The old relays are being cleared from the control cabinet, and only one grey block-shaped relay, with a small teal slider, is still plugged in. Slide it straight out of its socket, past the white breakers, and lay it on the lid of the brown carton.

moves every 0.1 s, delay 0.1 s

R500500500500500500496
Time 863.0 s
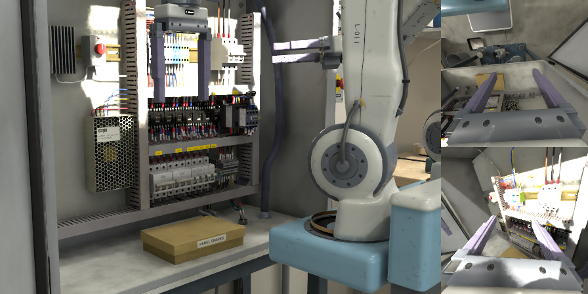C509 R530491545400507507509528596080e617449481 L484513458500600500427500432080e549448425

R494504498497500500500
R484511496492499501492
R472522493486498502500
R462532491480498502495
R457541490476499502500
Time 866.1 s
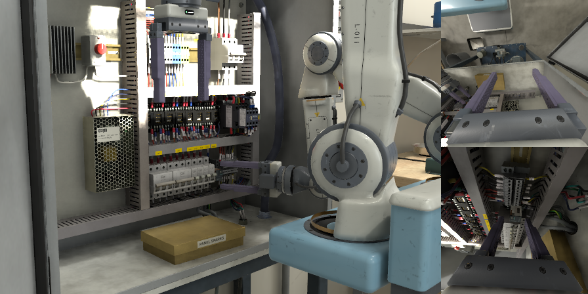C509 R500564563407500536500600500046e560491539 L484513458500600500427500432080e549448425

R490500511500500500492
R493500507
hold
hold
hold
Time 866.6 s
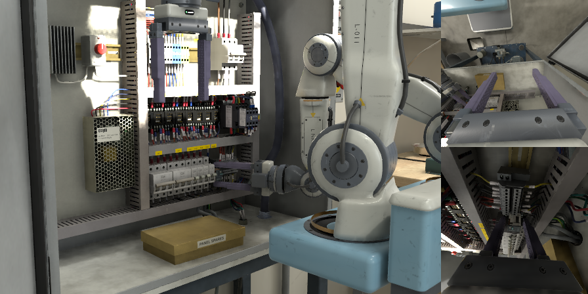C509 R496565567407500536500600500038e560491539 L484513458500600500427500432080e549448425

R500500500500500500462
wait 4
R502500499
R503500497
R506500494
R508500492
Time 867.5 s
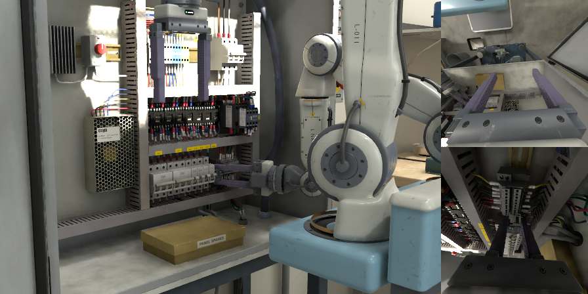C509 R496565567407500536500600500026e560491539 L484513459500600500427500432080e549448425

R512500488
R513500486
R514500485
R517499482
R519499480
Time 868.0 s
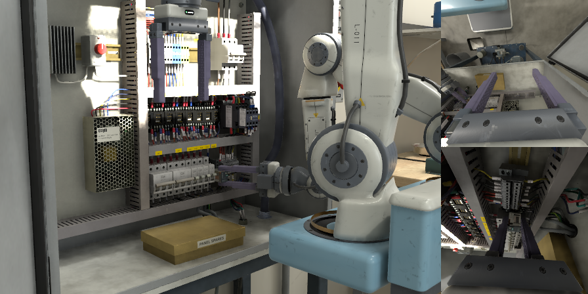C509 R500565563407500536500600500026e560491539 L484513459500600500427500432080e549448425

R519499480
R516500483
R512500487
R507500492
hold
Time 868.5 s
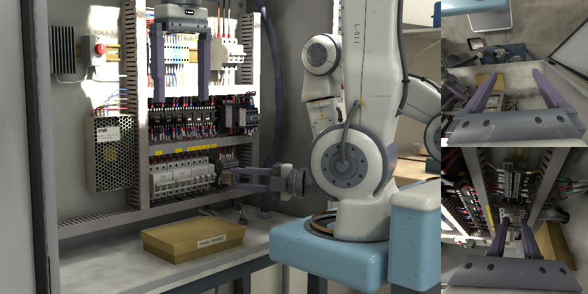C509 R507565556407500537500600500026e559492539 L484513458500600500427500432080e549448425

hold
hold
hold
R495500496506497497500
R490500492513495495500
R484500487519492493500
